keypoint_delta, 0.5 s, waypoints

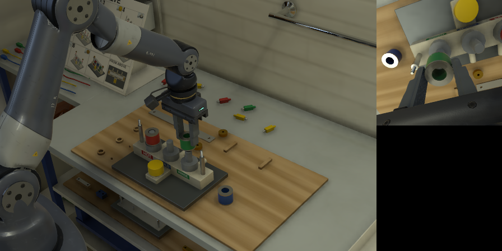R -63 857 1173, 1 100 1, -73 0 68, 37. Base. Camera 1768, -4 57 82, 100 7 0

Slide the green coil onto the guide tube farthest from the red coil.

R500516502493501506505501495 B501500500
